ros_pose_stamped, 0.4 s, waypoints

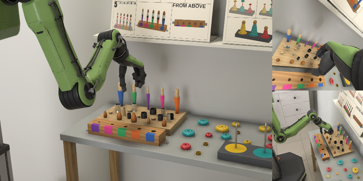R 479 -261 190, 0 0 -100, 92 -38 0, 53, tips 15 13 124, 24 81 125, 6 81 125, -10 40 66. Base. Camera -969 -984 707, 85 42 -31, 43 -90 -3
pose: {position: {x: 0.4786, y: -0.2605, z: 0.1897}, orientation: {x: -0.831, y: -0.557, z: 0.000, w: 0.000}}
gripper: {position: 0.0533}
thumb: {thumb_x: 0.0149, thumb_y: 0.0126, thumb_z: 0.1243}
index: {index_x: 0.0236, index_y: 0.0807, index_z: 0.1254}
middle: {middle_x: 0.0061, middle_y: 0.0811, middle_z: 0.1251}
ring: {ring_x: -0.0102, ring_y: 0.0404, ring_z: 0.0663}
base: {forward: 0.0000, left: 0.0000, turn_left: 0.000}

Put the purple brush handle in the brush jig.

pose: {position: {x: 0.5002, y: -0.2637, z: 0.1898}, orientation: {x: -0.831, y: -0.557, z: 0.000, w: 0.001}}
gripper: {position: 0.0303}
thumb: {thumb_x: 0.0149, thumb_y: 0.0250, thumb_z: 0.1243}
index: {index_x: 0.0236, index_y: 0.0681, index_z: 0.1255}
middle: {middle_x: 0.0061, middle_y: 0.0685, middle_z: 0.1252}
ring: {ring_x: -0.0102, ring_y: 0.0403, ring_z: 0.0659}
